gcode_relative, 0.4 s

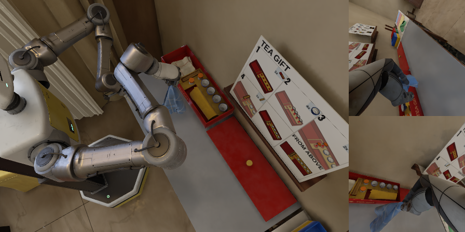R 590 -98 368, 0 0 -100, 89 -46 0, 0, tips 17 42 135, 19 54 135, 7 48 68, -11 47 60. L 478 -24 186, 55 15 -82, -23 97 2, 12, tips 15 -31 134, 16 -71 135, 7 -47 81, -11 -43 72. Base. Camera 405 -563 1169, 14 37 -92, 87 -48 -6

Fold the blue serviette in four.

T2 G91 G1 X8.9 Y-15.5 Z-4.5 A4.2 B-8.7 C-8.1 S12.1
